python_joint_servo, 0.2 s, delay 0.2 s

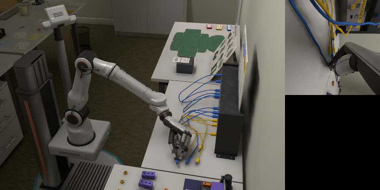R joints 3 11 111 -91 43 29, 668 -205 19, -1 -76 -65, 100 -2 1, 0, tips 19 63 174, 25 75 176, 8 62 97, -14 57 86, -30 57 78. Torso joints 237. Base. Camera 818 -1356 1144, -22 81 -55, 97 24 -3
arm.servo_j([0.044, 0.191, 1.931, -1.586, 0.752, 0.515])
arm.gripper.move(0.000)
arm.move_thumb(0.019, 0.063, 0.174)
arm.move_index(0.025, 0.075, 0.176)
arm.move_middle(0.008, 0.062, 0.097)
arm.move_ring(-0.014, 0.057, 0.086)
arm.move_little(-0.030, 0.057, 0.078)
torso.move(0.237)
base.move(0.000, 0.000, 0.000)

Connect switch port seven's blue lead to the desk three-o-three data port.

arm.servo_j([0.047, 0.194, 1.932, -1.580, 0.751, 0.510])
arm.move_thumb(0.021, 0.062, 0.175)
arm.move_index(0.024, 0.075, 0.176)
arm.move_middle(0.009, 0.062, 0.099)
arm.move_ring(-0.015, 0.059, 0.086)
arm.move_little(-0.030, 0.057, 0.079)
